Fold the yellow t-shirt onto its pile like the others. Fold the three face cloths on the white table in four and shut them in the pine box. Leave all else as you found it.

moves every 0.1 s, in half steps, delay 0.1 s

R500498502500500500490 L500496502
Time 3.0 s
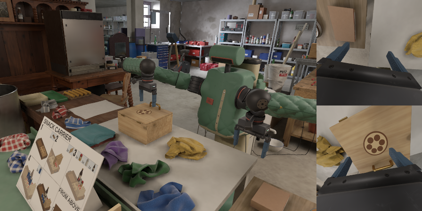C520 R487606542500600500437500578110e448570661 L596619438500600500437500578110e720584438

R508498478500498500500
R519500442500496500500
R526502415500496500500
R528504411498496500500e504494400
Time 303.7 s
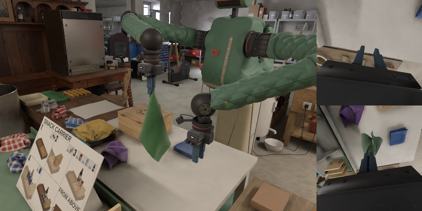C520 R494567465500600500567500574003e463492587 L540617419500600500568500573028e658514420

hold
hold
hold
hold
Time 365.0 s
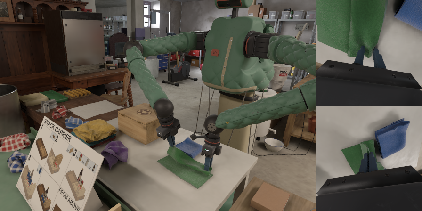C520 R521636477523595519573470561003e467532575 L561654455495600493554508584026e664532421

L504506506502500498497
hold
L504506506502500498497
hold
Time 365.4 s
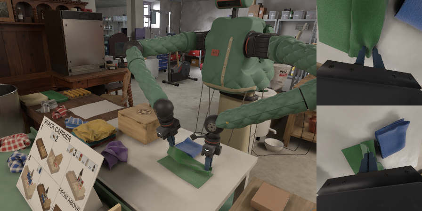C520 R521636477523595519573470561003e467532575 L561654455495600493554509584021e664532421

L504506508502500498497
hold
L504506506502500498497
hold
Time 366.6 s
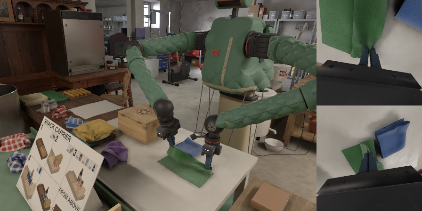C520 R521636477523595519573470561003e467532575 L561654455495600493554509584008e664532421

hold
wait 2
L504506506502500498490
hold
hold
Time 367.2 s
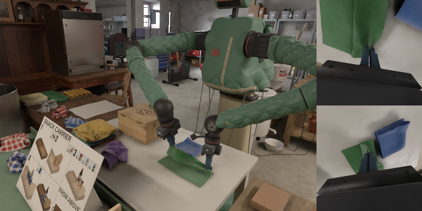C520 R521636477523595519573470561003e467532575 L561654455495600493554508584005e664532421

hold
R500494502 L504488502506504496500
R500492502 L506468496510510494500
L504458490510512492500e498476498
R500494504500498500500 L500454488510510492500e492476498
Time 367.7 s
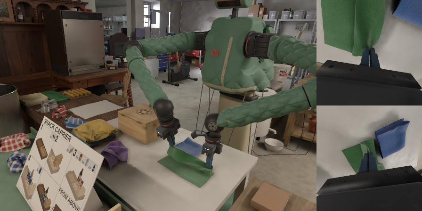C520 R521636477523595519573470561003e466532575 L562650454498600498558503582004e666531421

R498494502502494498500 L496458484514512488500e482482498
R496496498502490496500 L492462480518516486500e472488499
R494500496504488496500 L490462478518516484500e470486497
R494504498504490496500 L492468476518514484500e464494499
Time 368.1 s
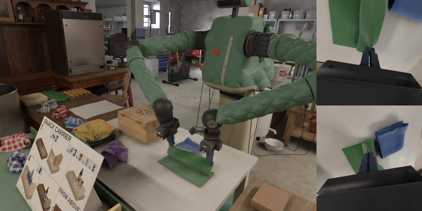C520 R520635477524595522569467564003e467532575 L560641450507599509565489575004e665525421

R488508492506494494500 L487482474518510484500e450506499
R484512486508496492500 L482502476518504484500e436514499
R482526488512498490500 L482518476518502482500e432526499
R480518482512500490500e533548467 L477514474518500482500
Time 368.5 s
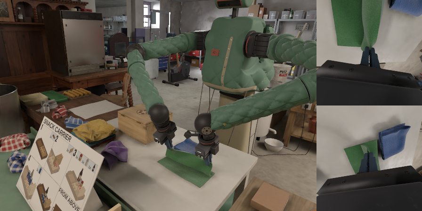C520 R517639474528592528564460565003e470536572 L557640444521595521567470568004e658525420

R482524484512500488500e539546463 L480518476516500484500e430532505
R480520482510500490500 L480518478516500486500e434536507
R484530484510500490500 L484528482516500484500
R480524482510500490500 L482524480512500486500
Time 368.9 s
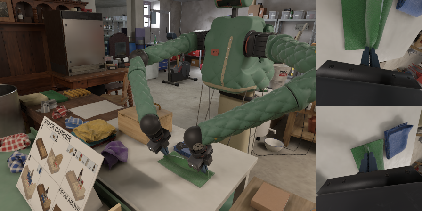C520 R513644469536586536560449561003e475544566 L553645438532588534562453563004e646529421

R480530484510500490500 L482526480512500488500
R482526484510500492500 L484522482510500490500
R488514492506500496500 L490514492
L498502500500500498500
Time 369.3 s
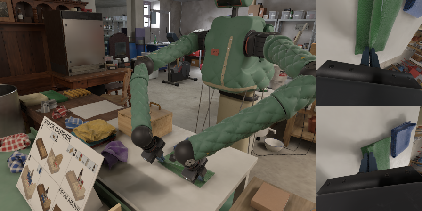C520 R509651465542580543556440557003e484553559 L548651433540582541558443559004e635536423

hold
hold
R500498504
hold
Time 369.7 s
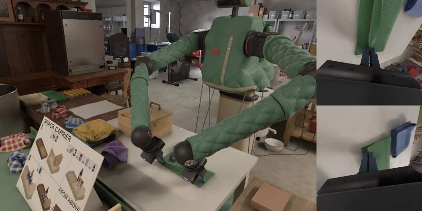C520 R508650465542580542557440557003e484553559 L548651434540582540558443559004e634536423

R500500502 L500498500
R500500502 L500498498
hold
hold
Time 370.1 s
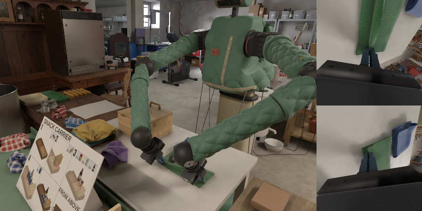C520 R508651465542580543556440557003e485554559 L548651433540582541558443559004e633536423

hold
R500496504496500504515 L500496504492500508516
R500496504490500508500 L500494502482500516500
R500492504488500512500 L502492502478500520500
R500492504488500512500 L502494502480500520500
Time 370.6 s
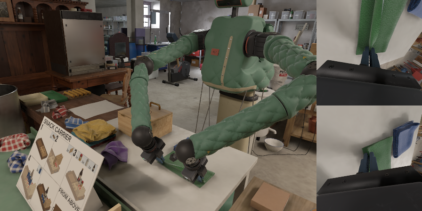C520 R508651465540583540558444559015e483552560 L548651433535587535561450562012e637535422

L500494502488500512500
L500496502496500504500
hold
hold
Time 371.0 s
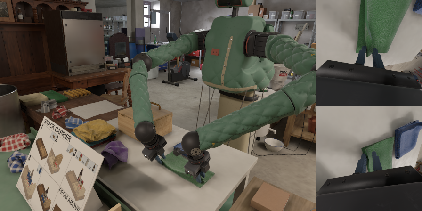C520 R508650465535587535561450561018e480549562 L548650433526593527565463566020e643532421

hold
hold
hold
L500496502
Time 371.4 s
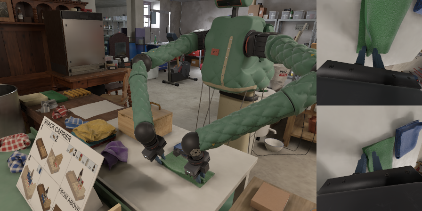C520 R508651465535587536561450561018e480549562 L548651433526593527565463566020e643532421

R502496504
R502494504
hold
hold
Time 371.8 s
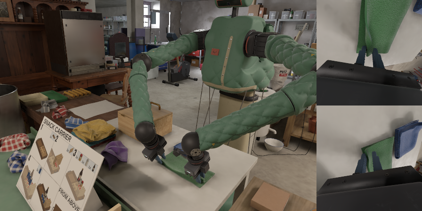C520 R508650465535587536561450561018e480549562 L548651433526593527565463566020e643532421

hold
R494492498496500502500 L492496494494500504500
R490488490494500504500 L484498484490500508500e480502502
R488486488494500506500 L482496482492500506500e476506502
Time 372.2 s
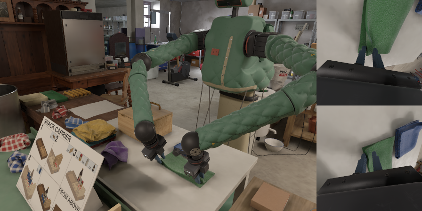C520 R507649465534587534562452562018e480548562 L547651431524594524566466567020e643532421

R488486488496500506500 L482494482496500504500e474510505
R488484490496500504500 L482494482e468508505
R488482488494500504500 L484492482e466508505
R486480492490500508500 L486484484498500502500
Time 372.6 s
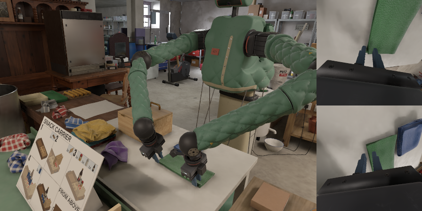C520 R505647461531590531563456564018e480545562 L543651427522595522567469568020e640531421

R482466490486500514500 L486468482496500504500
R480462492484500516500 L490462484494500504500
R480460492482500516500 L492460486494500504500
R488474498488500512500 L496474492496500504500
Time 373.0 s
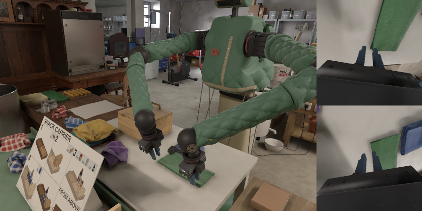C520 R501640459522595522567469568018e476539564 L540645423519596519568473568020e640529421

R496488500 L498488498
hold
hold
hold
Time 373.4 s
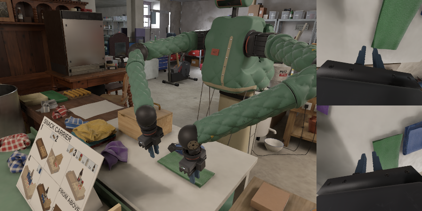C520 R499639458518597518568474569018e475535565 L539643422518597518568474569020e642528421

hold
L500494506
L500492506
R500496504
